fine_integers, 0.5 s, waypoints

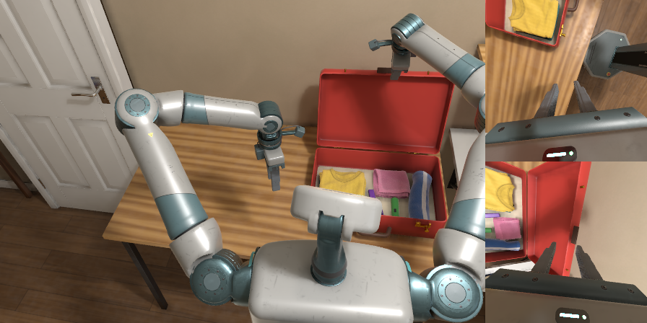R 864 -221 1226, 55 -5 -84, 83 -7 55, 51. L 477 158 1082, 0 0 -100, -94 -34 0, 40. Base. Camera -353 27 2050, 67 18 -72, 14 -98 -11
86427,-22058,122644,19556,18046,5329,5103,47665,15783,108163,25659,-18079,-15,4019,0,0,0

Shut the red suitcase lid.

89737,-19832,120437,19484,17953,5488,5103,47649,15773,108180,25676,-18104,68,4019,29,2,-2
